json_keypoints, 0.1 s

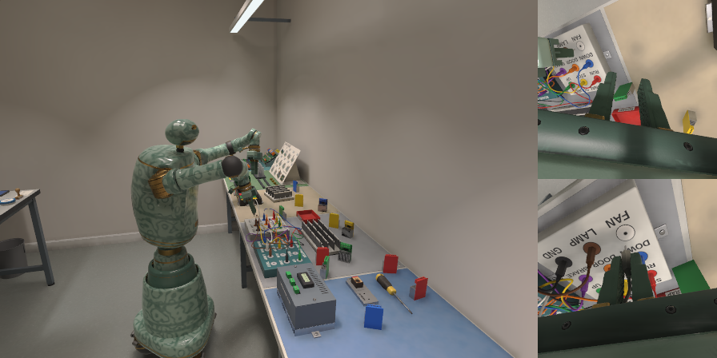R 461 22 103, 30 1 -95, -1 100 1, 10. L 454 226 254, 1 -27 -96, 33 91 -25, 27. Base. Camera 585 -1528 730, -3 96 -28, 100 3 -1
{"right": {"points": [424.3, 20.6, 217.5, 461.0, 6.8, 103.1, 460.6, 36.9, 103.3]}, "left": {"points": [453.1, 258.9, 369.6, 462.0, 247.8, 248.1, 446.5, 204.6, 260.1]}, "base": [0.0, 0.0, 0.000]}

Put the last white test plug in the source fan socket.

{"right": {"points": [422.7, 21.1, 206.9, 459.6, 11.2, 92.7, 459.4, 31.2, 92.6]}, "left": {"points": [456.3, 274.5, 370.7, 459.0, 290.8, 249.5, 455.4, 243.5, 252.4]}, "base": [-0.2, 0.2, 0.000]}
